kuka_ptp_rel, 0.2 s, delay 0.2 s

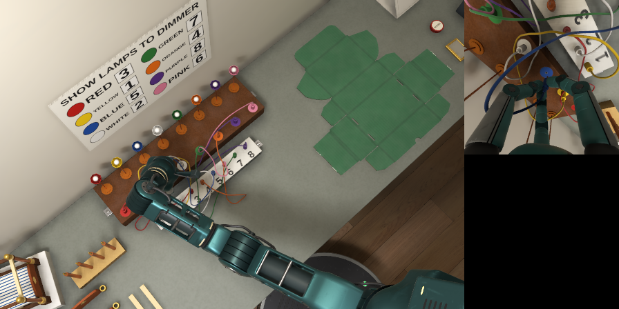R joints 4 57 49 -47 -92 -93, 683 -144 883, 20 -13 -97, 10 99 -12, 4, tips 0 -5 151, 16 9 152, -6 3 151. Torso joints 588. Base. Camera 352 89 2211, 13 -27 -96, -91 -41 0

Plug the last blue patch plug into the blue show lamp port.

PTP_REL {A1 -0.08, A2 0.20, A3 -0.40, A4 -0.08, A5 0.01, A6 -0.11}
GRIP(18.1)
SET_thumb({thumb_x 0.0, thumb_y -6.8, thumb_z 6.9})
SET_index({index_x 8.4, index_y 4.4, index_z 10.4})
SET_middle({middle_x -7.5, middle_y 4.0, middle_z 10.5})
